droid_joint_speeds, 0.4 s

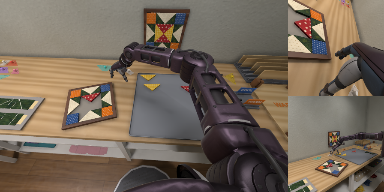R joints 85 26 -93 70 92 -47 -7, 621 -30 80, 0 0 -100, 65 76 0, 81, tips 12 -8 104, 20 85 106, 5 87 105, -8 34 55, -18 33 50. Torso joints 623. Base. Head -17 52. Camera 124 -24 517, 59 -18 -78, -29 -96 0

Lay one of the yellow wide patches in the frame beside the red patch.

[-0.12, 0.29, 0.23, -0.29, 0.24, -0.14, -0.59, 0.00, 0.000, 0.000, 0.000, 0.000, 0.000, 0.000, 0.000, 0.000, 0.000, 0.000, 0.000, 0.000, 0.000, 0.000, 0.000, 0.001, 0.000, 0.000, 0.000, 0.00, 0.00]
